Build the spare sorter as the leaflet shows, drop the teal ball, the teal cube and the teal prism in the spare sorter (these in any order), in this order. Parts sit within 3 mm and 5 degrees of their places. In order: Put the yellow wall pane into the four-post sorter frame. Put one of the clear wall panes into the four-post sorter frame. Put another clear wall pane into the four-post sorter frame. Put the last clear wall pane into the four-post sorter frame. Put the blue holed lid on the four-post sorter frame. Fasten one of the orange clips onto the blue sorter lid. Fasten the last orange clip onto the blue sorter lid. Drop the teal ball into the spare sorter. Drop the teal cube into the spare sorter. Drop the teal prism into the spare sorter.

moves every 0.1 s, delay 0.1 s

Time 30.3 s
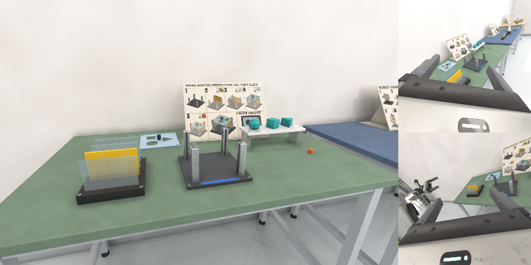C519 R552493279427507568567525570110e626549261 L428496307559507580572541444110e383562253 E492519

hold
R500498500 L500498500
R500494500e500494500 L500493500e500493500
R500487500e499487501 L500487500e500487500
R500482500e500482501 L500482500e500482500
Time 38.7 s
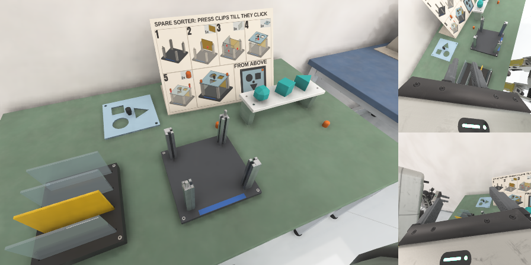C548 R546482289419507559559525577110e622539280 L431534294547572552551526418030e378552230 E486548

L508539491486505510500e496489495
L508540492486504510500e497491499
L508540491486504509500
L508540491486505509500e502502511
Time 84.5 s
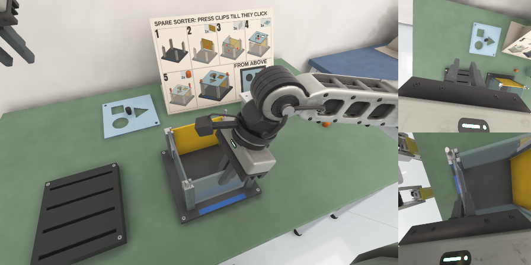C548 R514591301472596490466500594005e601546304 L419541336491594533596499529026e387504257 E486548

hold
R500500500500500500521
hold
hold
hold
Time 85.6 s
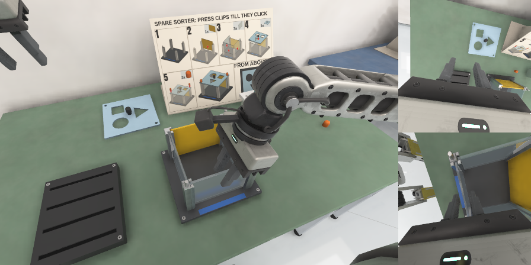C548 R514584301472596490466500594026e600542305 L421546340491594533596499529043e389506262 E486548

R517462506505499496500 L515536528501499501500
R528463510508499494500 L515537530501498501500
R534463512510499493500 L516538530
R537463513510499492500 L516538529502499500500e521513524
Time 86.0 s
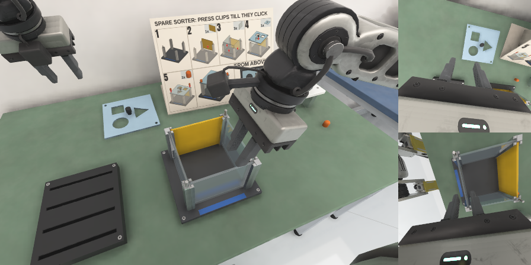C548 R523567304478598499465493593026e605533303 L427563352489594534595499532043e397513274 E486548

R538463514510498492500 L515538529502499501500e523515523
R538463515511498492500 L515538529502499501500
R539463515511499492500 L516539529
R539464514511499492500e516483480 L515539529501498501500
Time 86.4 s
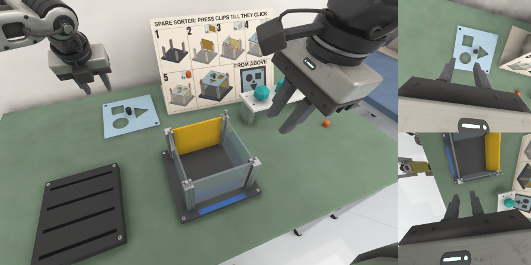C548 R538553309488598513462484591026e610526298 L433578364488593535594499533043e405519282 E486548

R538465514511499492500e514483480 L514538526502498501500
R535468513510499493500e511489483 L512536523
R527478510508499494500e508493486 L507529515
R519488507506499496500e508495486 L504520508
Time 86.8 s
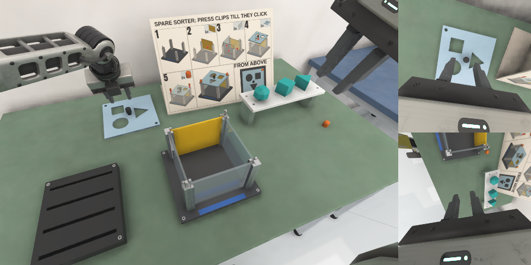C548 R554537315499596529458473587026e617520290 L440595375487592536594500535043e420530290 E486548

R510495504503500498500 L501510503
hold
hold
L499500500
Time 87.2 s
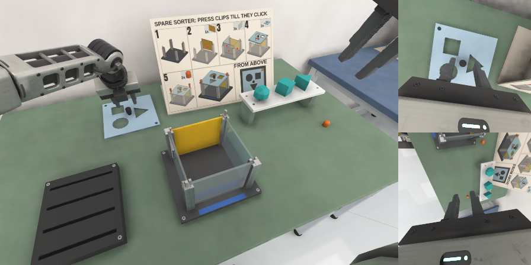C548 R559534317502594534456470585026e619519286 L441600377487592537594500535043e423533291 E486548

hold
hold
L499510500500499500500
L498519500
L499522500
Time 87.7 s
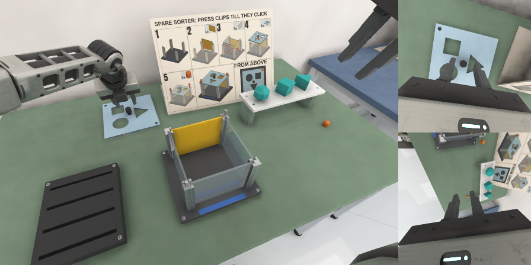C548 R559534317502594534456470585026e619519286 L440602377486592537594500535043e423534291 E486548

L500519500
L501511500
hold
hold
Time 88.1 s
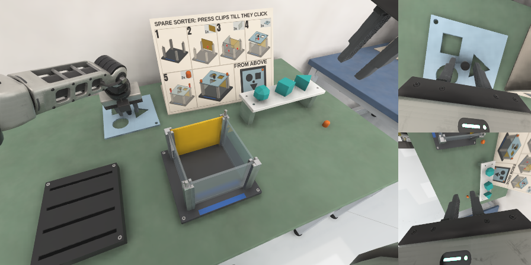C548 R559534317502594534456470585026e619519286 L440610377486592537593500536043e426539291 E486548

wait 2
L500500500500499500460
L500500500500499500460
L500500500500500500469
hold
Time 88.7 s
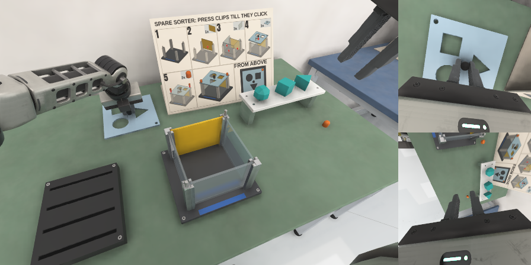C548 R559534317502594534456470585026e619519286 L440610377486592537593500536018e426539291 E486548

L500495500
L500488500
L500480500
L500475500
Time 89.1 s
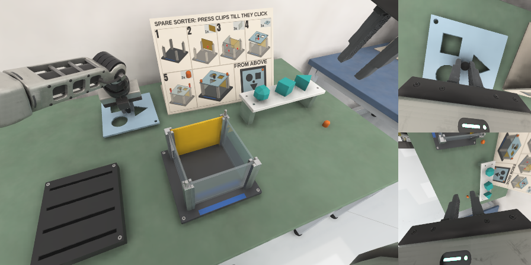C548 R559534317502594534456470585026e619519286 L440605377486592536593500536018e424536291 E486548

L500479500
L500490500
hold
hold
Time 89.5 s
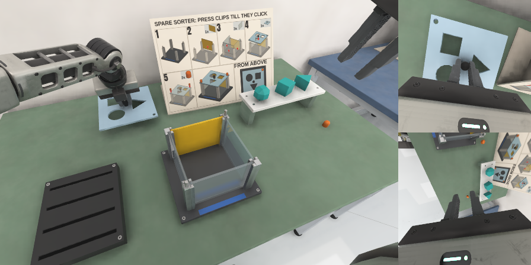C548 R559534317502594534456470585026e619519286 L440600377486592536593500536018e423533291 E486548

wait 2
L503492494500504500500
L507482486500508500500
R500499499 L510473479500512500500
L514468474500516500500
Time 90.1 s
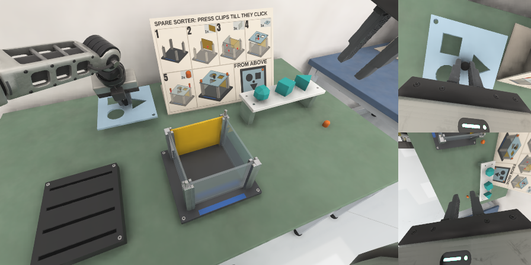C548 R559534317502594534456470585026e619519286 L442596374488592537595500530018e418530289 E486548

L518466473500518500500
L521468473500518500500
L524472475499518500500
L526476476499519500500
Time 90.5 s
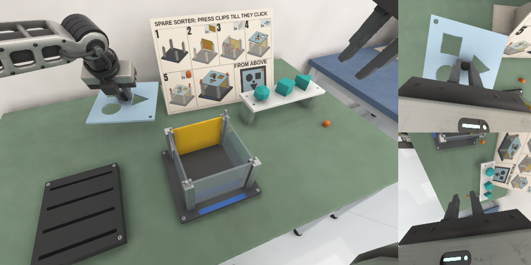C548 R559534317502594534456470585026e619519286 L449582363498592540600500505018e408521284 E486548

L528480478500519500500e495488495
L530484478500518500500e498490497
L530487478500518500500e500494499
L530490478500518499500e501496500
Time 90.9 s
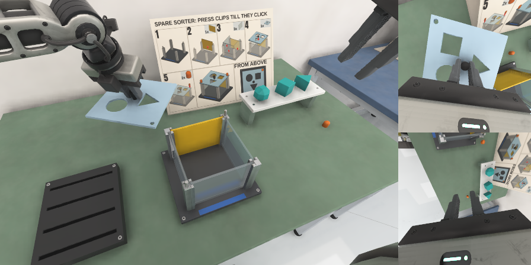C548 R559534317502594534456470585026e619519286 L461574352509592538597500477018e405516281 E486548

L530493479500518499500e503495501
L531495479500518500500e505498503
R500500500 L531497478499518500500e506500504
L531498478499519500500
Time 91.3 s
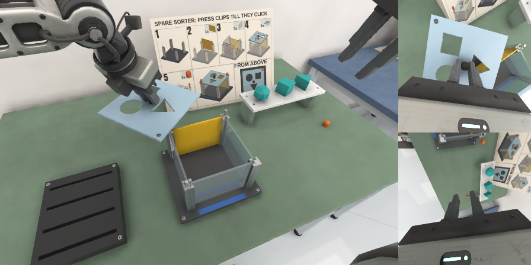C548 R559534317502594534456471585026e619519286 L475570343519592534587500451018e406515282 E486548

L531498478500519500500
L530498478500518500500
L530498478500518499500
L530498479500518499500
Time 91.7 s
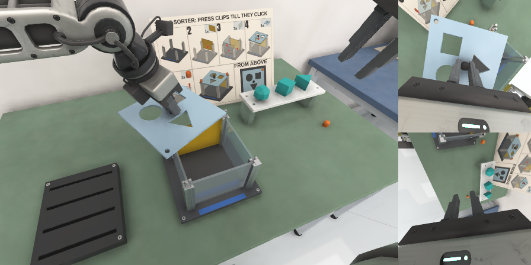C548 R559534317502594534456470585026e619519286 L489569333528592527569500428018e410515284 E486548

L530499478500518500500
L529499478500517500500
L526501481500515500500
L521503484500513500500
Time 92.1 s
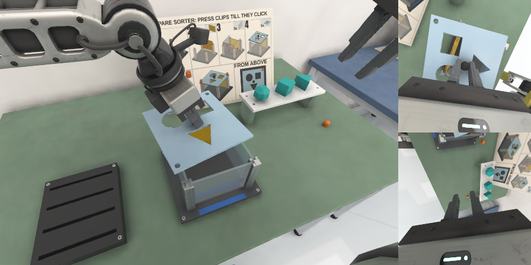C548 R559534317502594534456470585026e619519286 L502569323534592518547500412018e416516287 E486548

L513508490500508500500
L506511496500504500500
L502508499
hold
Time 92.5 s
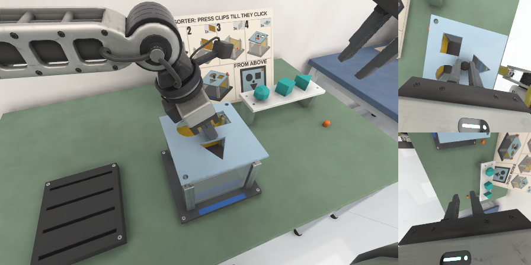C548 R559534317502594534456470585026e619519286 L508573319536592513534500406018e420519290 E486548

hold
hold
hold
L499503500500499499500
L499506501
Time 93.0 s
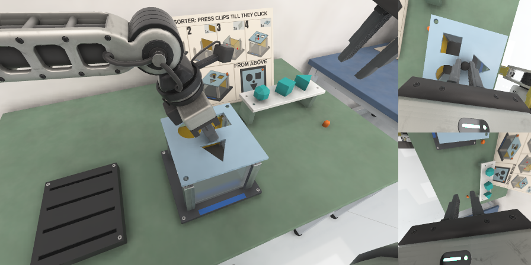C548 R559534317502594534456470585026e619519286 L508573319536592514534500406018e420519290 E486548

L499508501500499499500
L499508500
L500509499
L500510500
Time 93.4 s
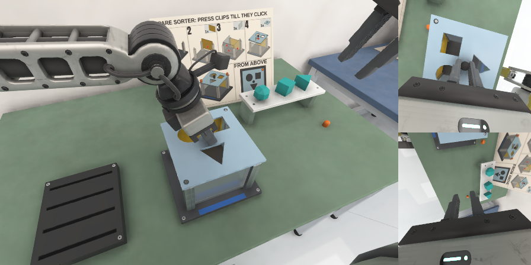C548 R559534317502594534456470585026e619519286 L508577319537592514536500407018e419521290 E486548

L500506500
hold
hold
L500502499500500500520
hold
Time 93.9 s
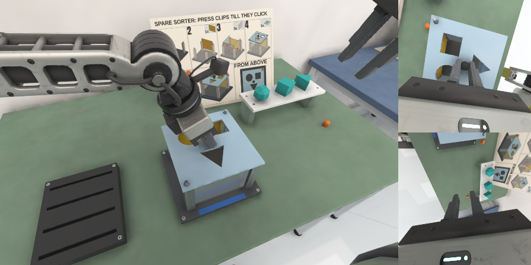C548 R559534317502594534456470585026e619519286 L508579319537592514536500407026e419522290 E486548

L500501500
hold
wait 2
R500500500500500500510 L500490500
L499479500
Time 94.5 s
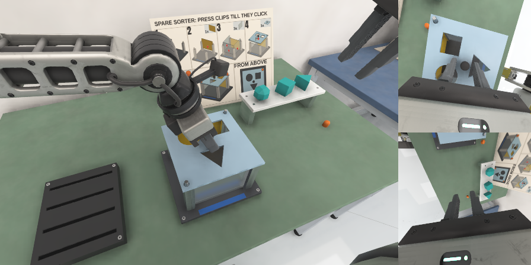C548 R559534317502594534456470585026e619519286 L508579319537592514536500407038e419522290 E486548

L496474501500499501500
R499501501 L490474504500498502500
R495508506498500501500 L478478508501495503500e486483491
R489517512496499502500 L465484511502493504500e479485487
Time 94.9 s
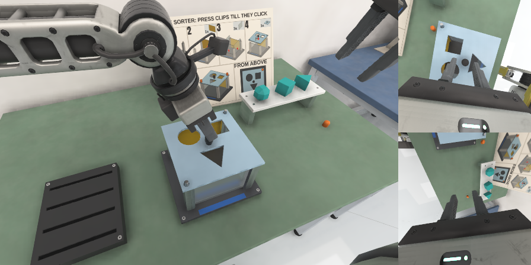C548 R559534317502594534456470585036e619519286 L506569320536592515537500407038e418517289 E486548

R482526519495498503500 L456490514502491505500e476490485
R477533524493498504500 L452494516502490505500e476493484
R475537527492498505500 L450496517502490506500
R475538527492498505500 L450497517502490506500
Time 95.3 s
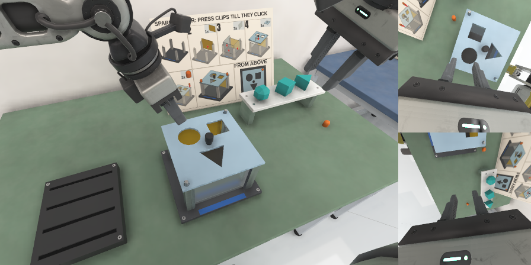C548 R551547327496597524456477587036e614523293 L485563326526594523551507414038e405511280 E486548

R474538527492498505500 L449498516502489506500
R474538528492498505500 L449498516503489506500
R474538528492498505500 L449499516503489506500
R474538528492498505500 L450500516502489506500
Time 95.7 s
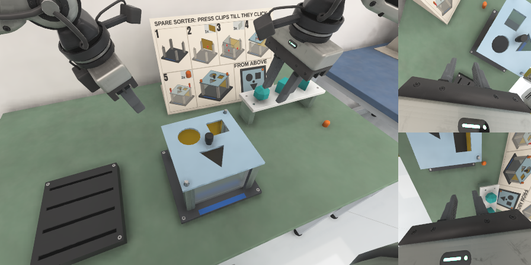C548 R541562337490599512455484588036e609527300 L465563333515595529561514422038e399511275 E486548

R474538528493498505500e475513520 L452500515502490506500
R475539527493498505500e475512518 L456500514502491506500
R476538527493498505500e471516518 L467503510501493504500
R476538527492498505500e468518517 L480505506501496503500
